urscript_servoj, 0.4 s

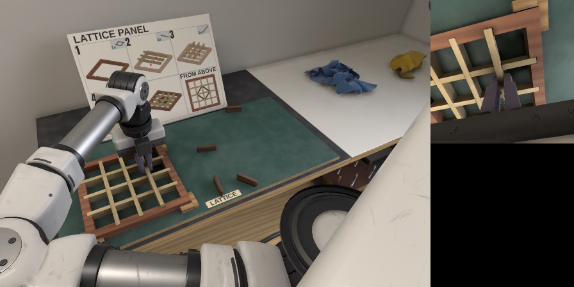R joints -51 97 86 111 81 91 -41, 698 -40 40, 0 0 -100, -34 -94 0, 8. Torso joints 583. Camera 233 204 567, 51 -55 -67, -72 -69 2
servoj([-0.8947, 1.6996, 1.5017, 1.9445, 1.4221, 1.5873, -0.7124])
rq_move(236)
set_torso([0.583])

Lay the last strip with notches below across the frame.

servoj([-0.8940, 1.6870, 1.5214, 1.9491, 1.4406, 1.5730, -0.7150])
rq_move(255)
